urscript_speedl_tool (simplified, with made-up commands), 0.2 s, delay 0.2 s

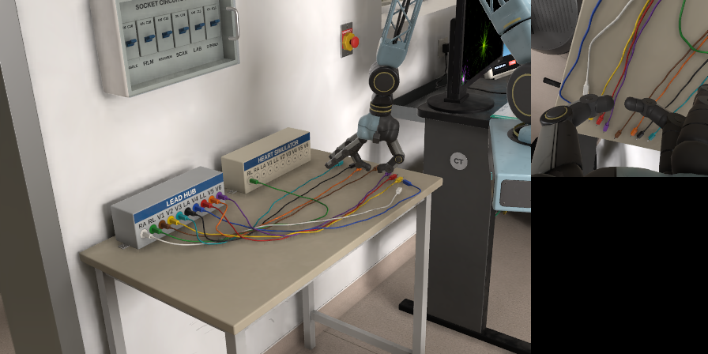R 267 726 1756, -8 99 8, -96 -10 26, 16, tips 0 -21 158, 30 125 157, 0 18 160, -30 125 157. Base. Camera 799, -2 38 92, 100 6 0

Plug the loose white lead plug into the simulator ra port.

speedl(in_tool([-0.033, -0.097, 0.001, 0.04, -0.05, 0.19]), a=5)
rq_move(229)
set_thumb([0.000, 0.000, 0.000])
set_index([0.000, 0.000, 0.000])
set_middle([0.000, 0.000, 0.000])
set_ring([0.000, 0.000, 0.000])
set_base([0.000, 0.000, 0.00])
